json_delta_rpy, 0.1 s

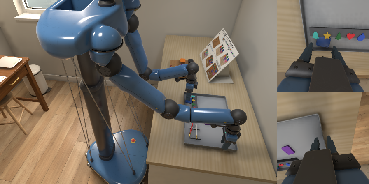R 677 -214 899, 0 0 -100, 0 -100 0, 28. L 492 156 898, 5 0 -100, -14 -99 0, 65. Base. Camera 335 -897 1840, -14 73 -67, 99 17 -1

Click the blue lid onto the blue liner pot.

{"right": {"position": {"x": 0.4, "y": 0.1, "z": -0.3}}, "left": {"position": {"x": -0.1, "y": -0.1, "z": -0.8}, "rotation": {"roll": 0.0, "pitch": 0.1, "yaw": 0.0}}}
